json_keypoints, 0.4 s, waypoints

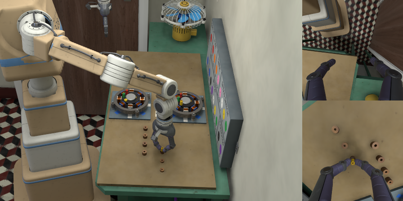R 424 -451 862, 0 0 -100, -68 73 0, 6, tips 0 -11 146, 0 11 146. L 342 271 986, 0 0 -100, 12 99 0, 89, tips 0 53 146, 0 -52 147. Base. Camera 61 -1450 2049, 22 72 -66, 96 -27 3
{"right": {"points": [424.0, -450.8, 982.4, 432.6, -460.1, 862.4, 415.0, -441.2, 862.4], "thumb": [0.0, -11.2, 145.7], "index": [0.0, 11.2, 146.4]}, "left": {"points": [341.5, 271.2, 1106.4, 348.1, 325.2, 986.4, 335.1, 217.0, 986.5], "thumb": [0.0, 53.2, 146.4], "index": [0.0, -52.4, 146.9]}, "base": [0.0, 0.0, 0.000]}

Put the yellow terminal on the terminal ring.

{"right": {"points": [423.0, -446.7, 1000.6, 429.7, -453.7, 880.6, 415.9, -439.2, 880.6], "thumb": [0.0, -2.9, 141.7], "index": [0.0, -1.7, 140.4]}, "left": {"points": [341.4, 271.3, 1106.5, 348.1, 325.1, 986.4, 335.0, 217.0, 986.6], "thumb": [0.0, 54.2, 146.2], "index": [0.0, -52.1, 147.0]}}
